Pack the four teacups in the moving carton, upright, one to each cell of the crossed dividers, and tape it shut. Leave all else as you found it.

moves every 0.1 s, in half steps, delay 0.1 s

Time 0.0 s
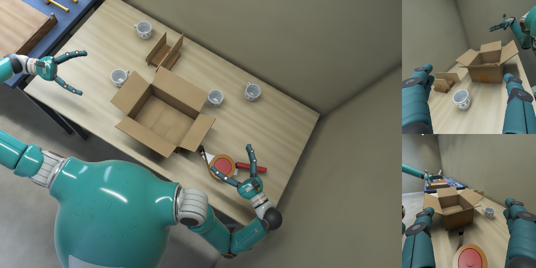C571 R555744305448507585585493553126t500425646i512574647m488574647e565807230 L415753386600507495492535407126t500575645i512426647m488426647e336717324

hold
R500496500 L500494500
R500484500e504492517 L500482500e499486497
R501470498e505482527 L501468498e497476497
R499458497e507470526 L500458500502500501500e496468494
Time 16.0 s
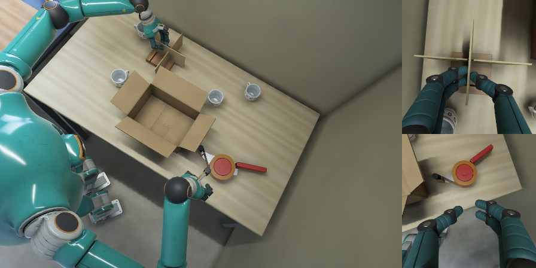C571 R529750285537591521569488428023t500480646i512519646m488519646e499726204 L489780440536592487453506412001t500510645i512491646m488491646e396724425

L500478500500478506500t500508500i500492500m500492500
L501466498499462508500t500510500i500491500m500491500
L501462496498450510500m500492501
L502468488499442508500
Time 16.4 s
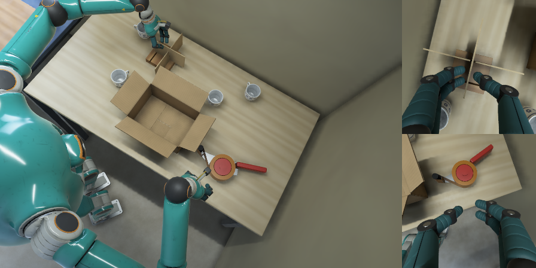C571 R529750285537591521569488428023t500480646i512519646m488519646e499726204 L489774440534594495473504404017t500518645i512484646m488484646e396721425

L503480482500436504500
L503490475502434501500
L504494474501434498500
L506496472501434496500
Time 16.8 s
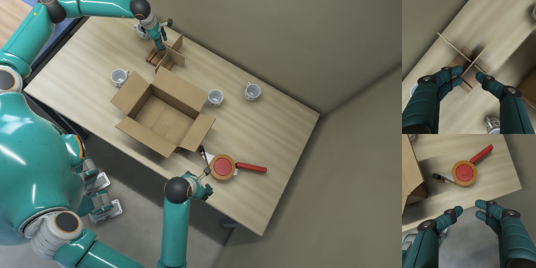C571 R529750285537591520569488428023t500480646i512519646m488519646e499726204 L490770436531595511521505402023t500521645i512481646m488481647e396717426

L506498472503434499500
L506500472503434499500
L508498473503436497500
L505498476503442499500
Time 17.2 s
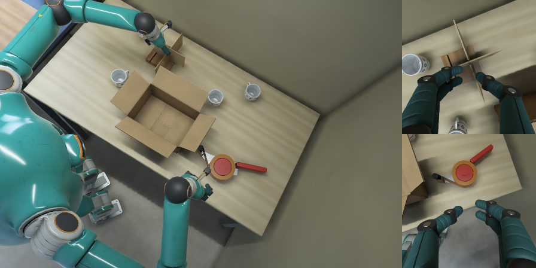C571 R529750285537591520569488428023t500480646i512519646m488519646e499726204 L491769431523593527565506424023t500521645i512481646m488481647e402717424

L505498481503450499500
L503500486503464499500
L501500492500478500500
L501498498500488500500
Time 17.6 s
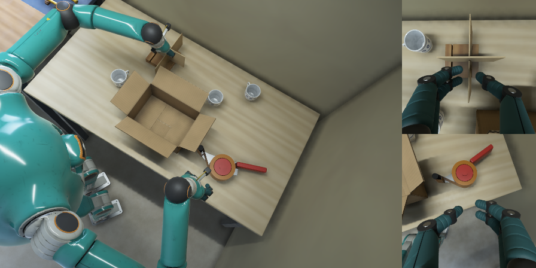C571 R529750285537591520569488428023t500480646i512519646m488519646e499726204 L492769427514592535586506450023t500521645i512481646m488481647e409718421

L501500498
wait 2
L500500500
hold
L500504500t500497500i500503500m500504500
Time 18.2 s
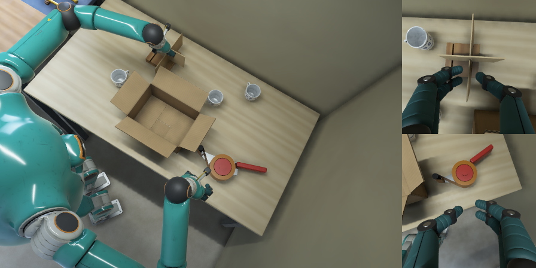C571 R529750285537591521569488428023t500480646i512519646m488519646e499726204 L492769427513592536588506453023t500521645i512481646m488481647e410718420

L500520500t500496500i500504500
L497540501500498500500m500504500
L498552499t500499500i500501500
L500556500t500494498i500504499m500505498
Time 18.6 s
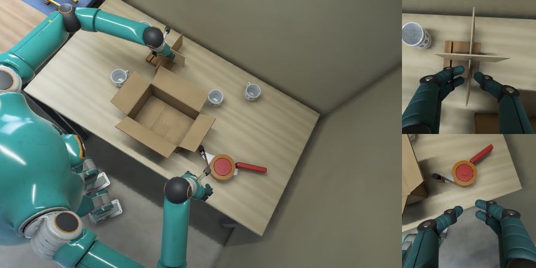C571 R529750285537591521569488428023t500480646i512519646m488519646e499726204 L491775427512592536588506453016t500517645i512484646m488484647e410720420

L500548500t500498500i500501500m500502500
L500536500t500493498i500505499m500506498
L500520500t500503501i500498501m500498501
Lt500502501i500499501
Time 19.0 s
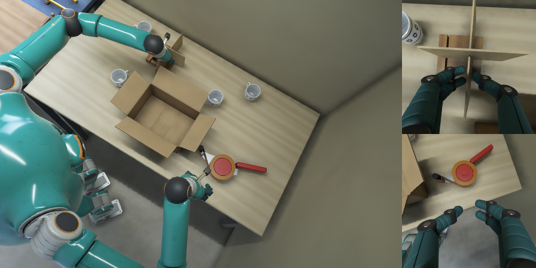C571 R529750285537591521569488428023t500480646i512519646m488519646e499726204 L491784427512592536588506453008t500513644i512487646m488488646e410725419

hold
hold
Lt500496500i500505500m500505500
Lm500505500
Lt500496500i500505500m500505500
